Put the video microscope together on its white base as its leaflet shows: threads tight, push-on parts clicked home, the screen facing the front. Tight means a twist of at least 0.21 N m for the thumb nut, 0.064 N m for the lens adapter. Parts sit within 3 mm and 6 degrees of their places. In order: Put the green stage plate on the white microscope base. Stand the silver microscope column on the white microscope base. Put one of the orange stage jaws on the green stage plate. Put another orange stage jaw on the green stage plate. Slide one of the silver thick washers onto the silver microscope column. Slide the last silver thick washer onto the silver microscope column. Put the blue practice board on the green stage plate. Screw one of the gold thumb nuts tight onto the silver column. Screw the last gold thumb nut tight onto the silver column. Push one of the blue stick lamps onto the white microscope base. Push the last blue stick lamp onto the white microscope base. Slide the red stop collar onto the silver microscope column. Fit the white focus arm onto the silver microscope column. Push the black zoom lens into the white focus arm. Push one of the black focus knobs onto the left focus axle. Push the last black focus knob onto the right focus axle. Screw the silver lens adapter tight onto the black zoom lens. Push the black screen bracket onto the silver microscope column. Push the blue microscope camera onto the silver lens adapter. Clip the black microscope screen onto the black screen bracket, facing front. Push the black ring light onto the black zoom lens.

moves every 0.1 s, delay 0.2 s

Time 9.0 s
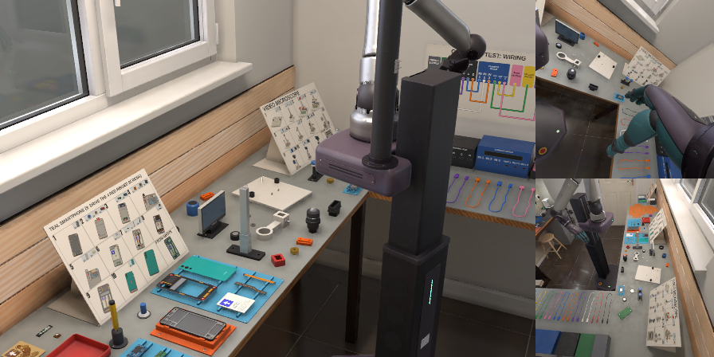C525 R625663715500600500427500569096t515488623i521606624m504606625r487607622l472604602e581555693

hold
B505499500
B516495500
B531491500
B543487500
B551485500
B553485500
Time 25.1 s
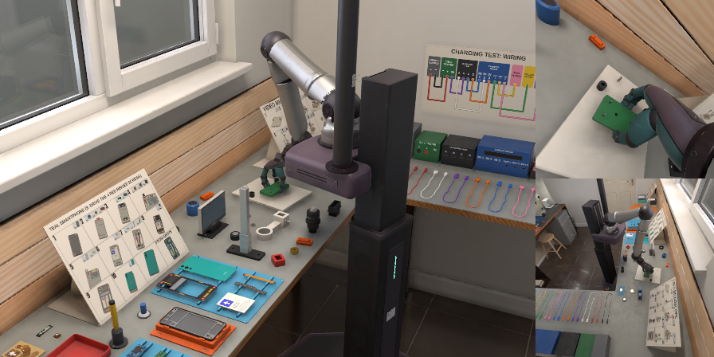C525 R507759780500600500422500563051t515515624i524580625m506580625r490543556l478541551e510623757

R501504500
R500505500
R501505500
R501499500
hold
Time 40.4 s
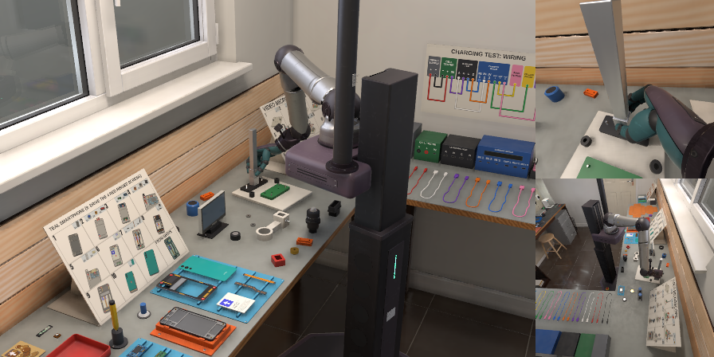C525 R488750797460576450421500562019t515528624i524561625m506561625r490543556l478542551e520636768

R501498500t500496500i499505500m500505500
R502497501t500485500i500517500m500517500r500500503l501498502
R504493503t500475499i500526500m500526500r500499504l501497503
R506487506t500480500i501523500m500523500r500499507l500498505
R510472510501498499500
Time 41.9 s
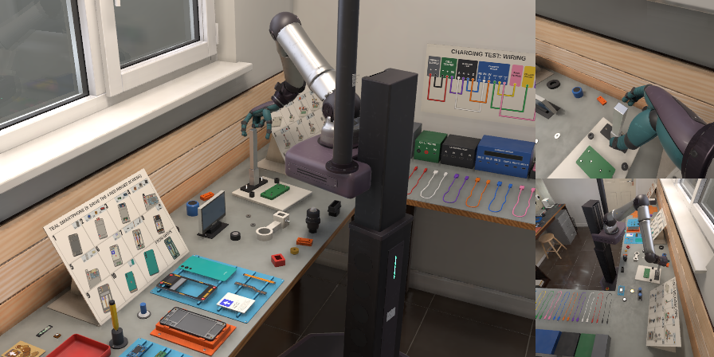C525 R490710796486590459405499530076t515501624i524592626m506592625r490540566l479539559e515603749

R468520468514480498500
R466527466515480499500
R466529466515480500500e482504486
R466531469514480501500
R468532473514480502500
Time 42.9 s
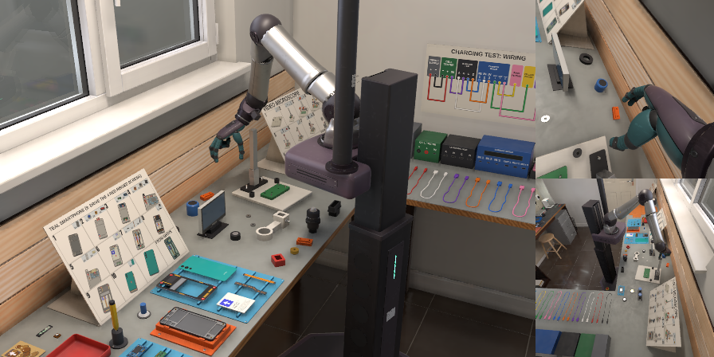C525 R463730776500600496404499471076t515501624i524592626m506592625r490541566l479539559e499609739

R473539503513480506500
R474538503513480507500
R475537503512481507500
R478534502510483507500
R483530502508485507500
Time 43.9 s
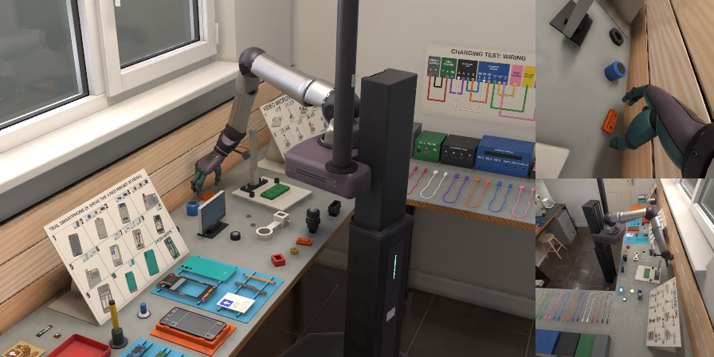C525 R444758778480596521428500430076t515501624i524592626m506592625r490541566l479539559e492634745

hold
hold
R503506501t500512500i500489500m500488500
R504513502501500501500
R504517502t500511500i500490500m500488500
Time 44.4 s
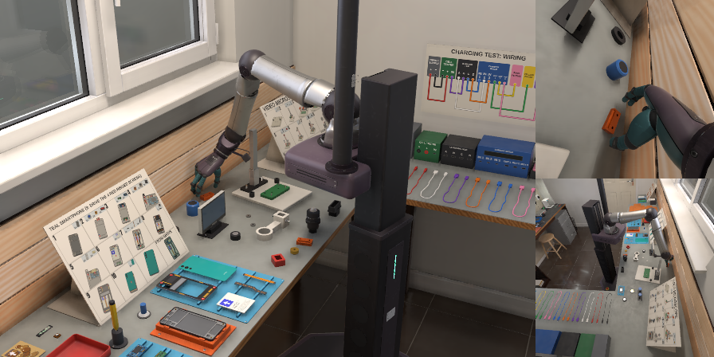C525 R444759778480596520429500430071t515504625i524589626m506589626r490541566l479539559e492635746

R502516501t500510500i500489500m500488500
R501510500t500510500i500489500m500495500
R501505499t500504500i500494500m500499500
Rt501506499i499498499m500497499
Rt502514498i499494498m500492498r500500497l500501498
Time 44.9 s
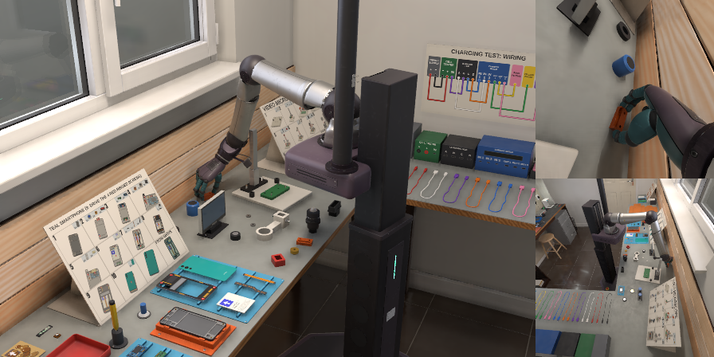C525 R445764778479595521429500430046t514515625i524576626m506576625r490540566l479539559e492639747

Rt503521496i499491498m500489497l501500497
Rr500500497l501501497
Rt503521496i499490498m500488497r500500497l501501497
Rr500500497
Rr500500497l500500498
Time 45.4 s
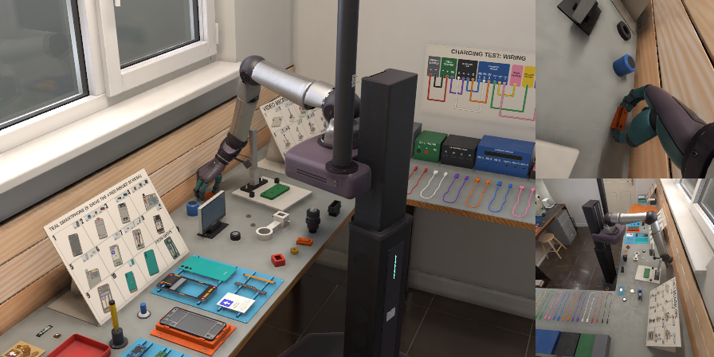C525 R445765778479595521429500430045t515516624i524575625m506576625r490541562l479540556e492640748

hold
Ri499490499r500501497l500500498
hold
R502498499500501500500
R503491498500502500500r499501498l500501499
R508487495500506500500
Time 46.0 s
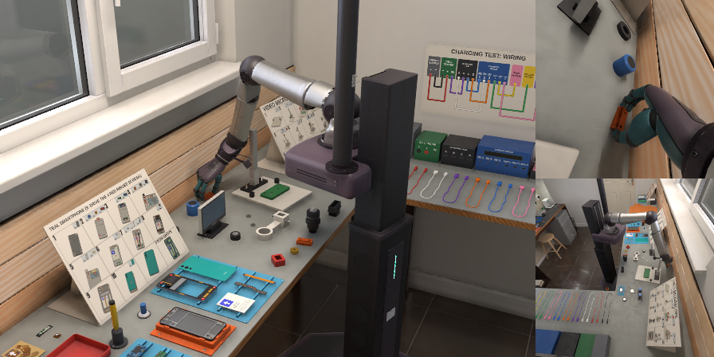C525 R445764778479595521429500430045t515516624i524575625m506575625r490541557l479540552e492639747

R515484491500512500500
R526486487500517500500
R535487487500521500500
R542487487500522500500
R546487488500523499500
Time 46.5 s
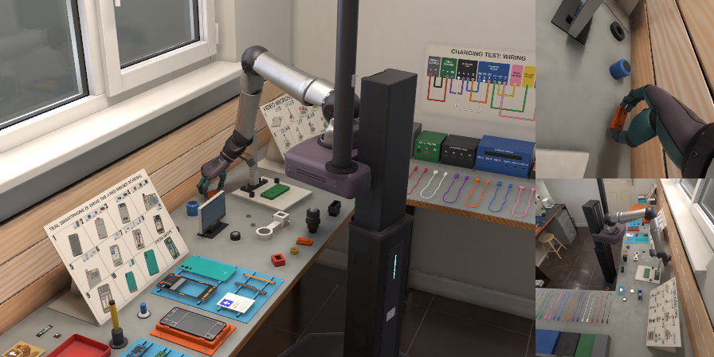C525 R452759775482595525417499444045t516516624i524575626m506575625r490542556l478541552e495629747

R548487488500523499500
R548487489500523500500
R547487492500523500500
R545489496500523500500
R543491500500523500500t500521496m499489498r500501499l500501499
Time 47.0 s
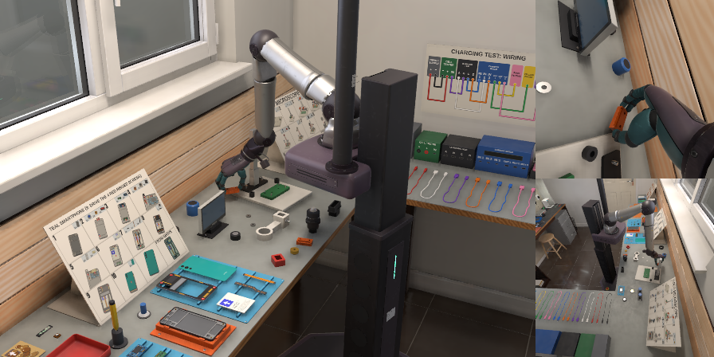C525 R472754771492595529403499475045t516516624i524575626m506575625r490542556l478541552e502618748

R540494505500523500500
R538496510500523500500
R535498514500523500500
R534499517500523499500
R533500518500523499500
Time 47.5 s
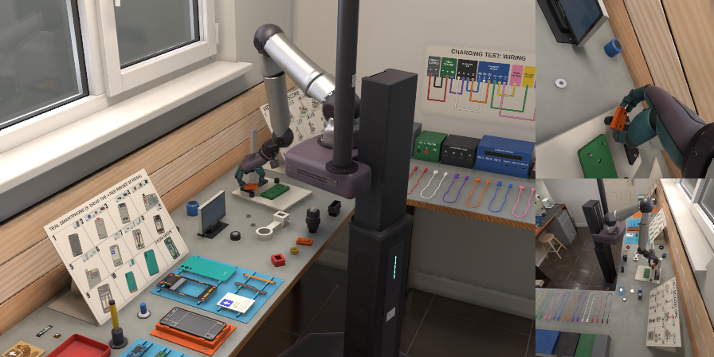C525 R489751773502595530400499508045t515516624i523575626m506575626r490543555l478542551e505615749

R532500519501523500500
R532500519501523500500
R532500519501523500500
R532500518500522500500
R531501517500521500500
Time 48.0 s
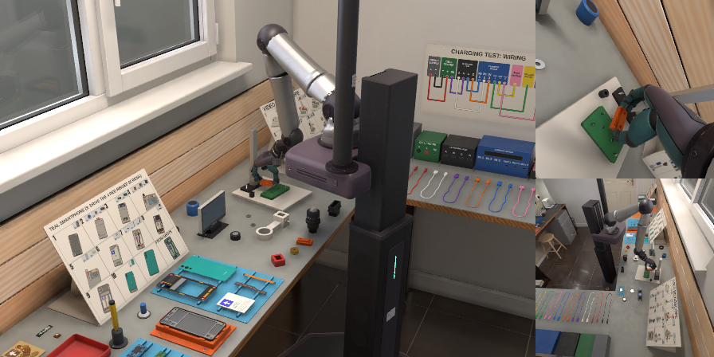C525 R503752782512595528409499541045t515516624i523575626m506575626r490543555l478542551e507616752

R527503516500519500500
R521505512500515500500
R513508507
R507508503501504499500
hold
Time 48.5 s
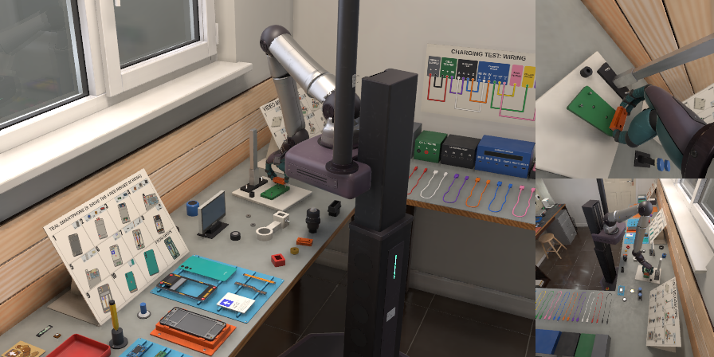C525 R513753788518595523422500563045t515516624i523575626m506575626r490543555l478542551e509618754

R501502500
hold
hold
hold
hold
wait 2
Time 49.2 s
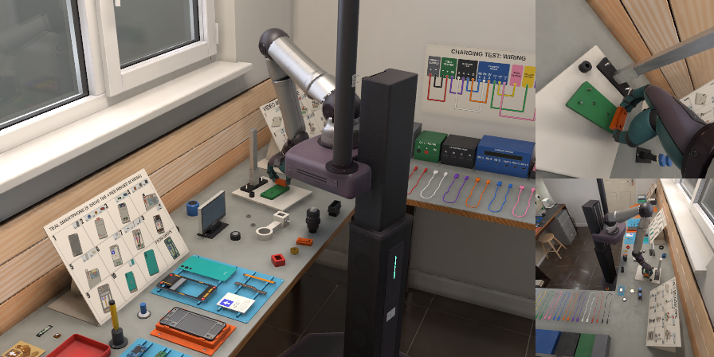C525 R514755788519595524423500564045t515516624i523575626m506575626r490543555l478542551e508619755

R500500501501499500500
R500501501501498500500
R500503501
R500504500
R501505500
R501505499
R501506499
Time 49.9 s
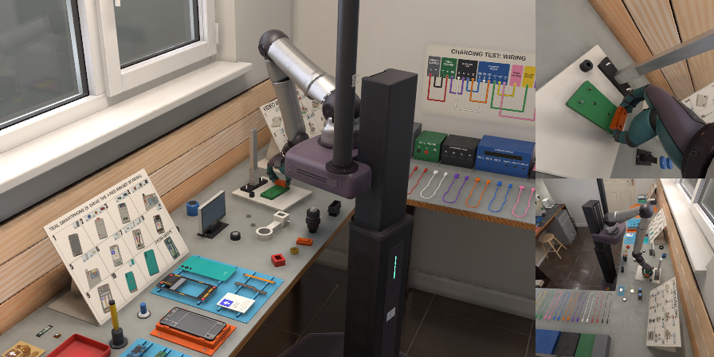C525 R514756789519595525422499562045t515516624i523575626m506575626r490543555l478542551e508621755

R501505499
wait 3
Rt500510498i500495499m500494498
R501499500t501500500i500499500m500499500
Rt500498500i500502500m500502500
R501497499t500497500i500505500m500504500
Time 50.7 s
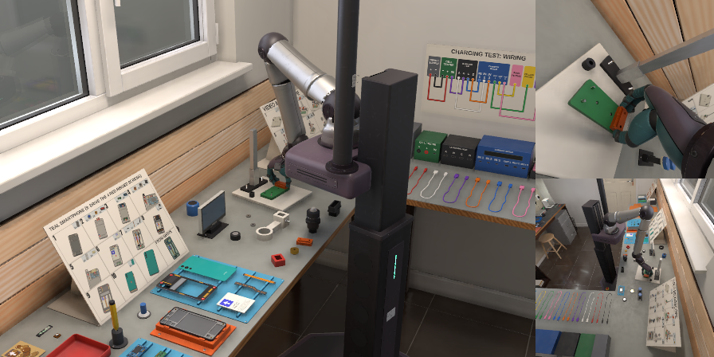C525 R514758788519595525422499562046t515514624i524576626m506575626r490543555l478542551e507623756

R500493498t500493500i500510500m500510500r500499502l500499501
R499488495t500494500i500508500r500498506l501497503
R495486480499499501500t500497500i500504500m500505500r500499504l500499504
R490486463498499502500r500499503l500499503
R486489449497498502500t500501500m501500500r500499505l501499505
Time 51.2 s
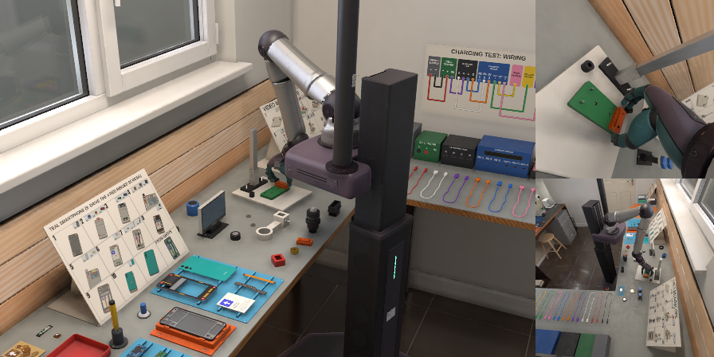C525 R513755786519595525422499562063t515508624i524585626m506585626r490541560l478540554e507620754

R484493442497498502500
R483495439496498503500r500500504l501500504
R483496439496498503500
R485496445496498503500l500500501
R488497453496498502500
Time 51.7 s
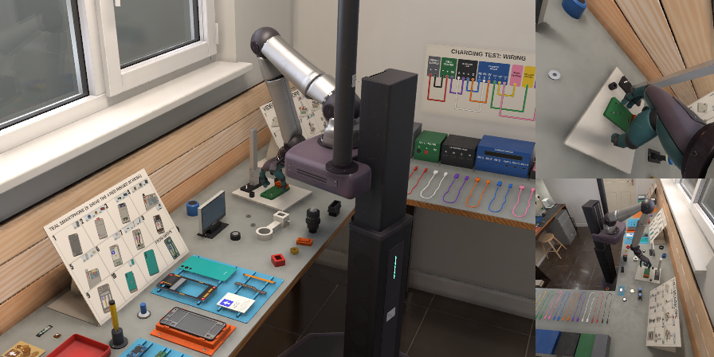C525 R506752763515597521420499560062t515508624i524585626m507585626r490540566l479539559e500617746

R491498466497498502500
R495499477
R498499488
hold
R500499498
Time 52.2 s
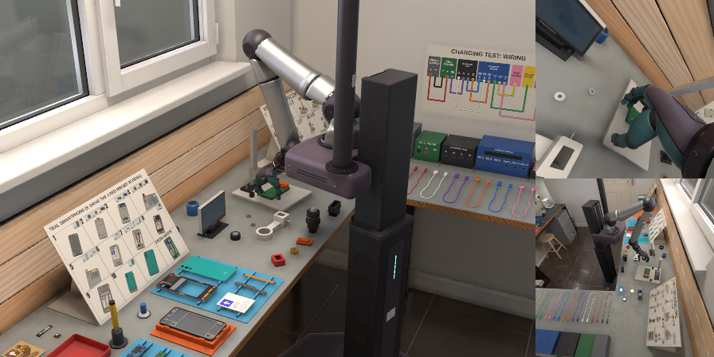C525 R502751749512598518419499558062t515508624i524585626m507585626r490540566l479539560e495618741

hold
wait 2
B499497500
B495488500
B489476500
R504499501499500501500 B483464500
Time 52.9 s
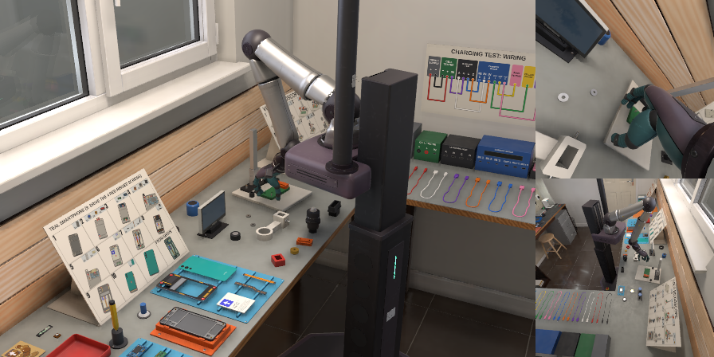C525 R502751748512598518419499558062t515508624i524585626m507585626r490540566l479539560e497618742

B479454500
B477448500
R500500500500500500500 B476445501
B476446501
B477449500
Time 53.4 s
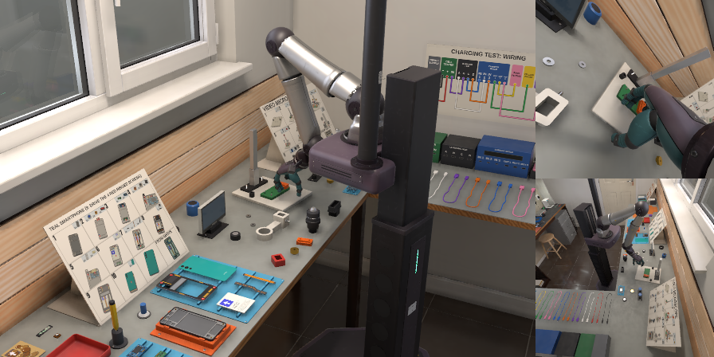C525 R527751758511598517419499558062t515508624i524585626m507585626r490540566l479539560e523618753

B479455500
B483464500
R500500499 B489475500
B495488500
hold
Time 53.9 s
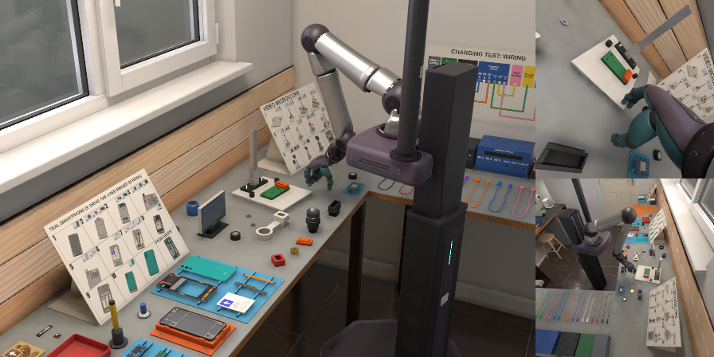C525 R552751769511598517419499558062t515508624i524585626m507585626r490540566l479539560e545618762

hold
hold
hold
R502498500t500502500m500498500
R501494498500499500500t500505500i500496500m500495500
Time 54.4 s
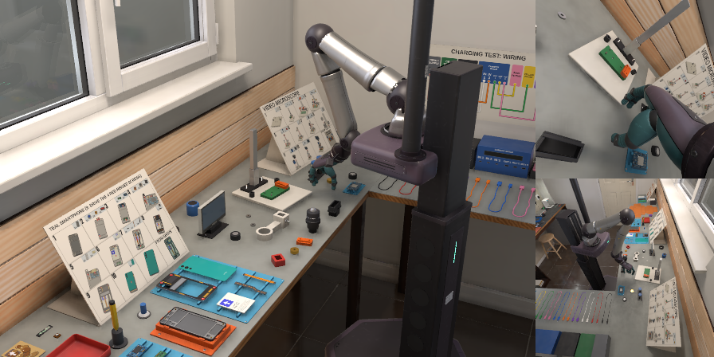C525 R552751769512598517418500558062t515508624i524585626m507585626r490540566l479539560e546618762

R499489494500497500500t500505500
R497488485499491501500i500496500
R495490475498485501500t500503500i500499500m500498499
R494494468497480502500t500509499i500496499m500495498r500500498l500500498
R493497465497477502500t500500501i500499500m500499500r500500501l501500500
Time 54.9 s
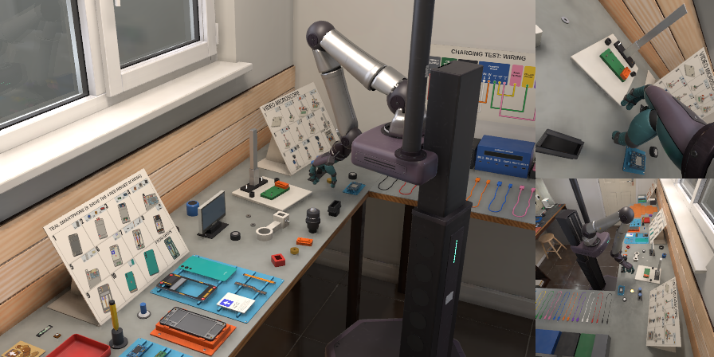C525 R552748766510598517415500553052t515513624i524581626m507581626r490540566l479539560e546614760

R493498463497477501500t500497500m500501501r500500501
R492498463497476501500t500496500l500500501
R492498463497476501500
R492497463497476501500
R492496464497477501500
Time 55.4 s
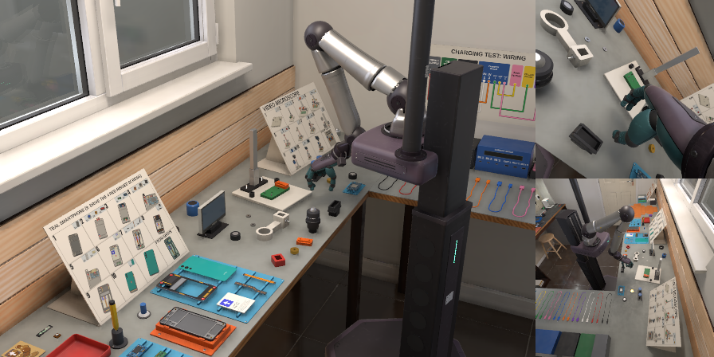C525 R548746751503599516403500522051t515514624i524580626m507579626r490540566l479539560e543615757

R491495464497477501500
R491494464497477500500
R491492463497476500500
R491491463497476499500
R491491464497476499500
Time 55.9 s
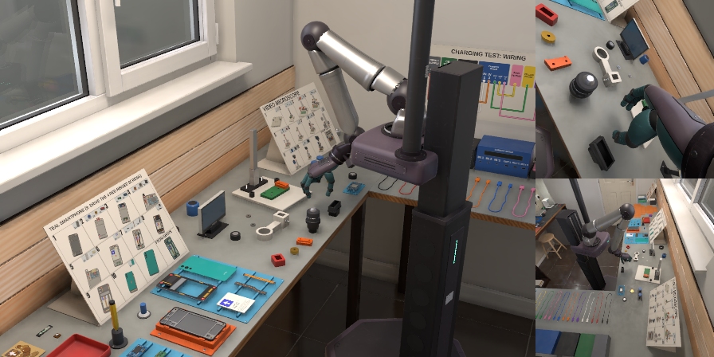C525 R544745735498599512401499488051t515514624i524580626m507579626r490540566l478539560e541613751

R491491464497477499500
R490491464498477499500
R490491464498477499500
R490491464498476499500
R491491464498476499500
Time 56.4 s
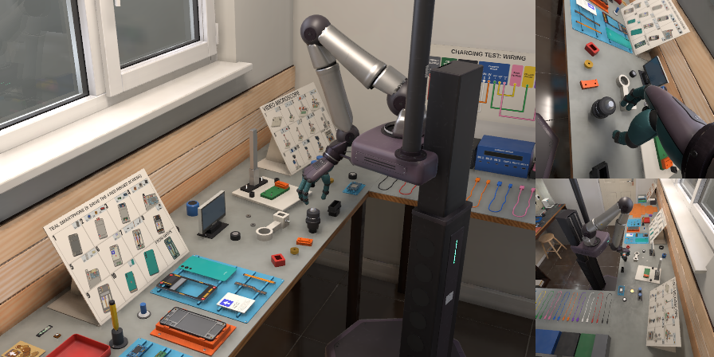C525 R539741720496600508411500455051t515514624i524580626m507579626r490540566l478539560e541605742

R491491465498477499500
R491493465498477499500
R490496467498477498500
R491505470498476498500
R492515475498476498500e488515499
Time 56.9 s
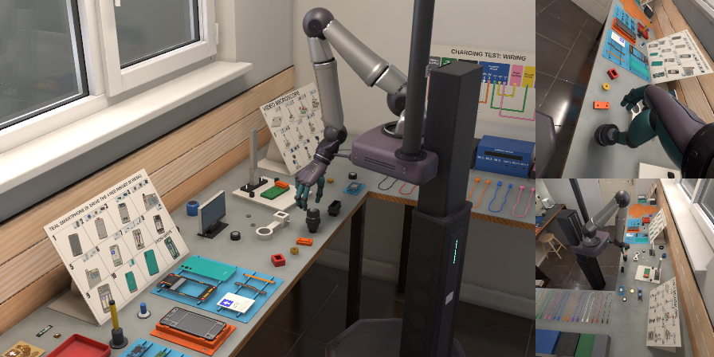C525 R535738704496600504432500427051t515514624i524580626m507579626r490540566l478539560e542600735

R494528481498477498500
R495538486498477498500
R497541491499480498500
R498539494499483499500
R500530496499489499500
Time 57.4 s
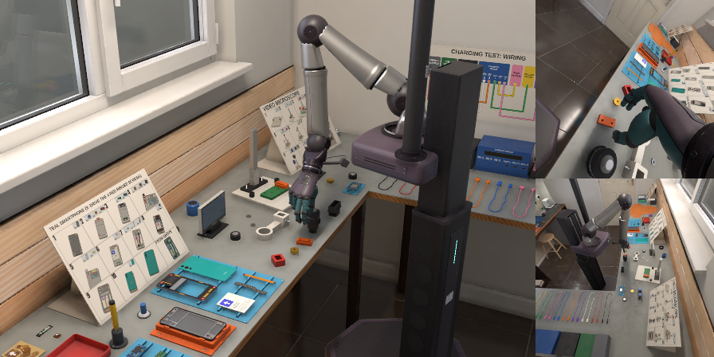C525 R532748695499600500461500408051t515514624i524580626m507579626r490540566l478539560e534612736

R501522498500494500500
R501512499
hold
hold
hold
